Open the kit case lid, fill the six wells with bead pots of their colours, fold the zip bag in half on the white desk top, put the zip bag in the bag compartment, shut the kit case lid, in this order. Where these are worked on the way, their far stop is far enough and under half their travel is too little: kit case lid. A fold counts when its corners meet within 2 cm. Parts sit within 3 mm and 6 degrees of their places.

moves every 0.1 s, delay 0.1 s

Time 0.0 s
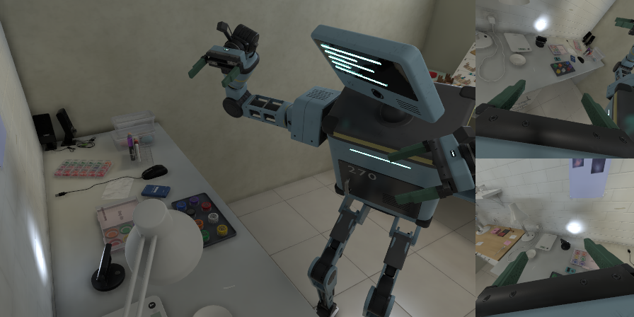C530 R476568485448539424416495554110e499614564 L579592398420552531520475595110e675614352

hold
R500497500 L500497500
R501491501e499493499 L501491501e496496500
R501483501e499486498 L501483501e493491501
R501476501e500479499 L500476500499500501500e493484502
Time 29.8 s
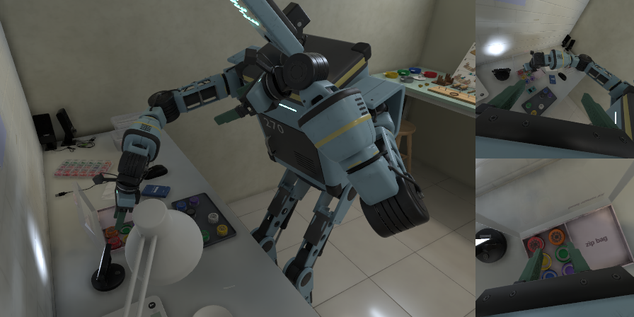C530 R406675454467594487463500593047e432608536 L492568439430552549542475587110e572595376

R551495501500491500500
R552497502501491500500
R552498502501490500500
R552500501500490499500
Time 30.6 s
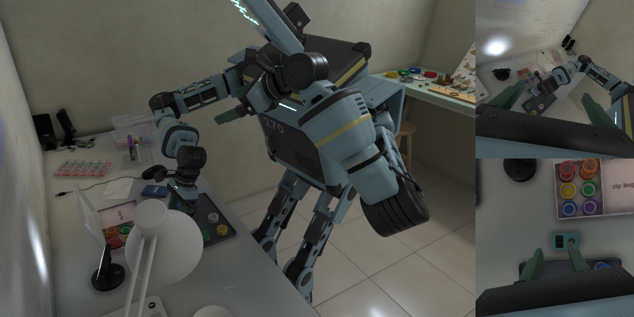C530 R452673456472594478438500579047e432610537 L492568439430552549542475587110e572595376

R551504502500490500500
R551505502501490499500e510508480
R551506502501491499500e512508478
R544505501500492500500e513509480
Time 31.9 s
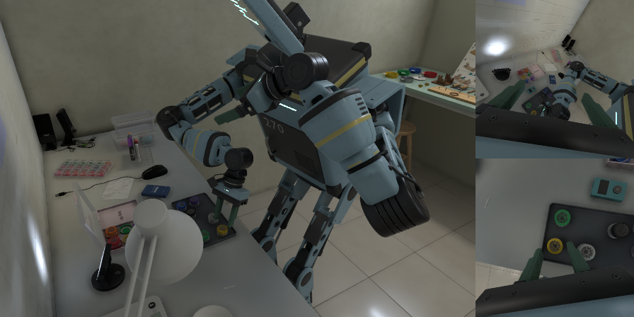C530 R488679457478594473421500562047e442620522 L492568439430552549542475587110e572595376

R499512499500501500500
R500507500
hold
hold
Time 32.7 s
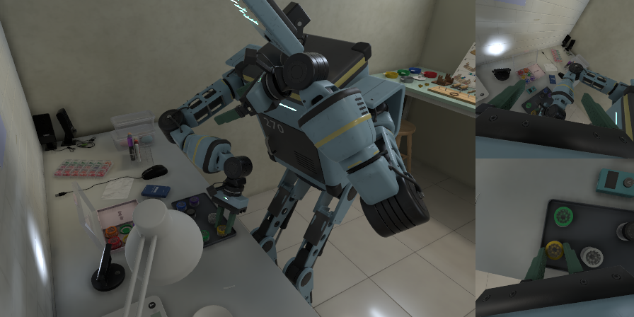C530 R487683456478594473422500563033e442621522 L492568439430552549542475587110e572595376

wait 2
R497484500
R492470499500501500500
R475473498500503499500
R458484498500506499500e483482518
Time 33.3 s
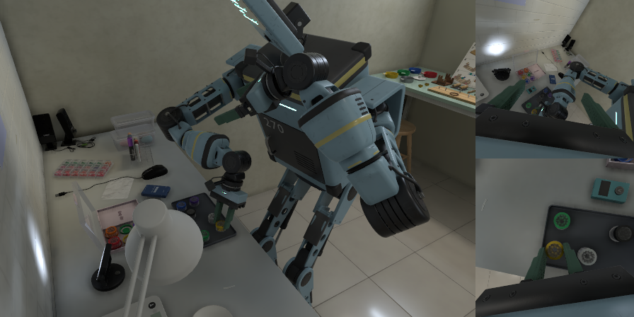C530 R486677456478594473422500563033e441618522 L492568439430552549542475587110e572595376

R450491498500507500500e484484521
R448495497500506500500e488488521
R448498497500507500500e490490519
R448501497500507501500
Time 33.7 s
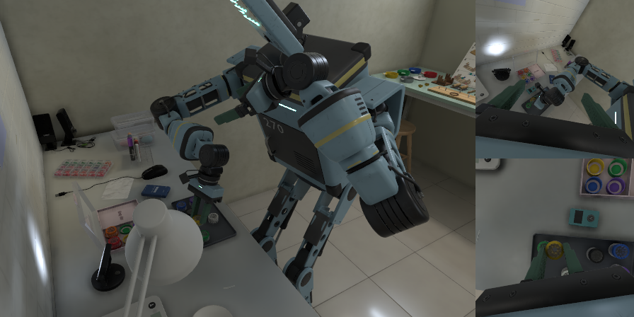C530 R465672455476594475428500570033e434611531 L492568439430552549542475587110e572595376

R448503497500507501500
R448504497499507500500
R449506498500506500500
R450506498500506500500
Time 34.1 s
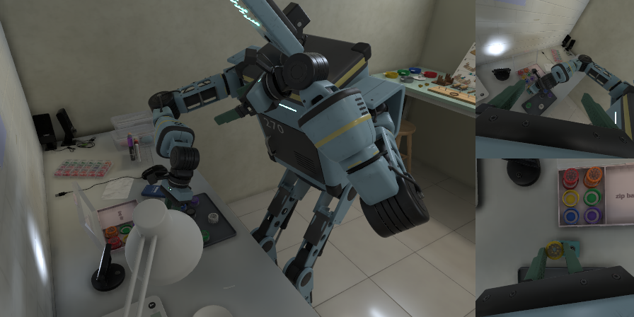C530 R442673453473594478437500577033e431609538 L492568439430552549542475587110e572595376

R455506497500506500500
R464506498500505500500e500497499
R480503499499503501500
R492500500
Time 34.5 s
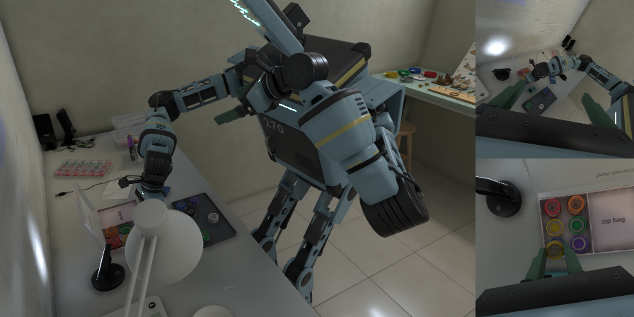C530 R421676452472594481444500583033e431608538 L492568439430552549542475587110e572595376

hold
R500500500
hold
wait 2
R491501493
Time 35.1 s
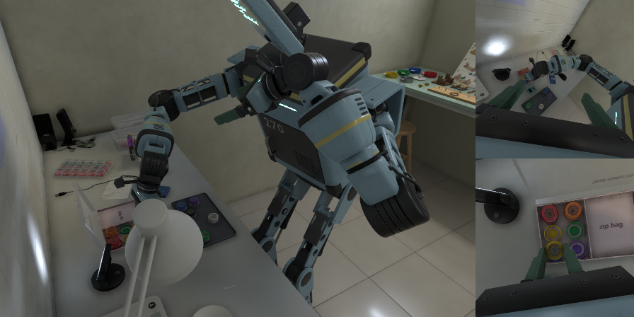C530 R420676452471594480444500583033e431609538 L492568439430552549542475587110e572595376

R483504487
R484510488
R489515492500500500500
R495513497
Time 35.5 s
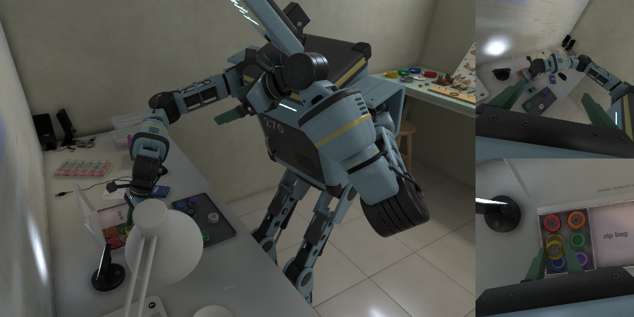C530 R414679448471594481444500583033e433610533 L492569439430552549542475587110e572595376

R499509500
R500507500
R500506499500500500510
R500504500500500500508
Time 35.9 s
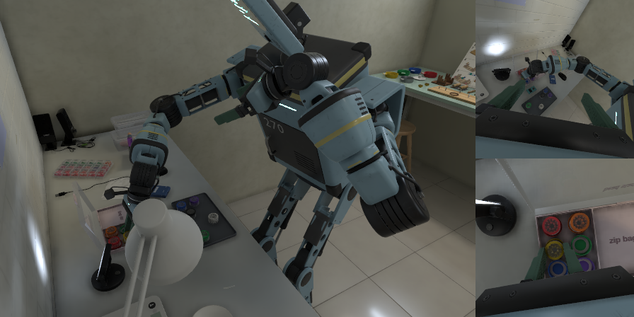C530 R413683447471594481444500583034e434612532 L492568439430552549542475587110e572595376

hold
hold
R500500500
hold
